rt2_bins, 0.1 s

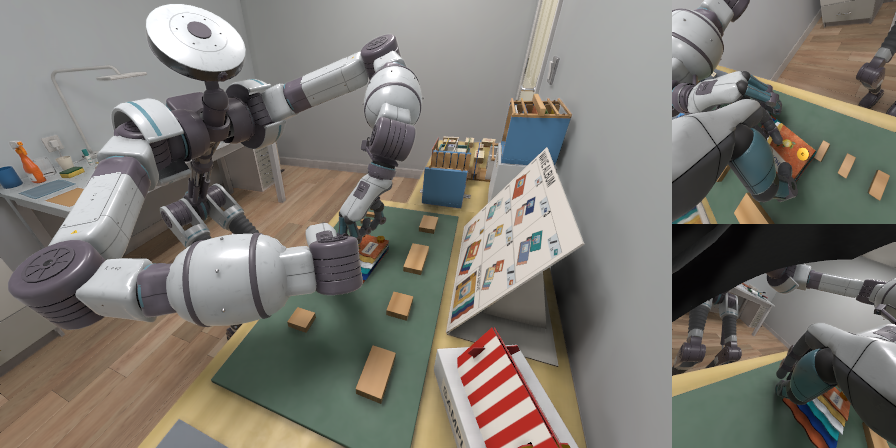R 645 -123 36, -30 30 -91, -63 65 42, 5, tips 21 45 154, 29 71 155, 6 71 154. L 699 1 61, 6 23 -97, 30 92 24, 22, tips 24 -29 133, 25 -88 135, 9 -54 93. Camera 1048 -542 506, -54 65 -53, 80 60 -7

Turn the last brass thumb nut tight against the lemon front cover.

0 128 128 128 128 128 128 245 128 128 128 128 128 128 128 128 128 126 128 128 128 127 163 209 128 128 128 128 128 128 128 128 128
